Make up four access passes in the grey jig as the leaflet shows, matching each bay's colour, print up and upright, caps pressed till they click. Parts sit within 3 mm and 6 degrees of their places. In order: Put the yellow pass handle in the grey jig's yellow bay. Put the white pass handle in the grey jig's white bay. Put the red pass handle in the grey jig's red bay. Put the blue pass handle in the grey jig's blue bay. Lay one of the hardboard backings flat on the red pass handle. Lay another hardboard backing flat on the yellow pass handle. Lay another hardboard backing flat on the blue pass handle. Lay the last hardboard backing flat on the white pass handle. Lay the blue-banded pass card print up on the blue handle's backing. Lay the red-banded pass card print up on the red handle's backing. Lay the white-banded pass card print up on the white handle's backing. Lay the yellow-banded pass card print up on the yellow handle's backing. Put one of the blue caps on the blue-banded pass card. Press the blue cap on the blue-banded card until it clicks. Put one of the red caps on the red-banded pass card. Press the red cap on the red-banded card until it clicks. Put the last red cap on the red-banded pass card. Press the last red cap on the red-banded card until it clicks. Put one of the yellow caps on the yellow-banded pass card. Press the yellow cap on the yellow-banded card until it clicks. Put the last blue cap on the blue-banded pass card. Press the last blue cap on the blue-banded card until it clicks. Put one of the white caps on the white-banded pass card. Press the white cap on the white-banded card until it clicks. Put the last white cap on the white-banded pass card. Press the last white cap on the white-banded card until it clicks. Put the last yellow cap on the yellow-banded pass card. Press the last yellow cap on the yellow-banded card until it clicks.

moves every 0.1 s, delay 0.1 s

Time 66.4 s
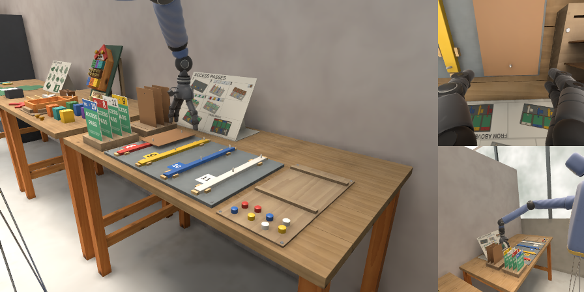C521 R458595588496600498433499574151t500413677i515586678m485585678e457466491

R488450485509500491500
R485449482511500490500
R484447483511500490500
R484451484511500490500e511466468
R484453486511500490500e506467473
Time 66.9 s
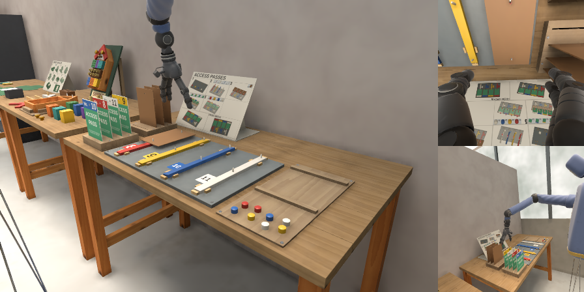C521 R452568581514598516433497574152t500412677i515587678m485586678e467446472

R483461490508500492500e502474482
R480470497506500494500
R473482509504500496500
R465492519502500498500
R459497527e479501536
